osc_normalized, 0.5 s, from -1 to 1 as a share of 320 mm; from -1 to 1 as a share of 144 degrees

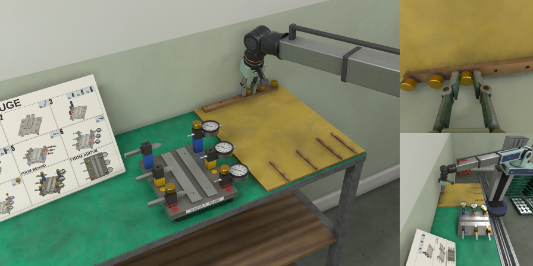R 325 -861 42, -2 -24 -97, 100 -10 0, 25. Base. Camera 1103 341 926, -35 -72 -60, -89 45 -3

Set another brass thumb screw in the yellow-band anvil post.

[0.004, 0.004, 0.253, 0.011, 0.007, 0.054, 0.99, 0.000, 0.000, 0.000]
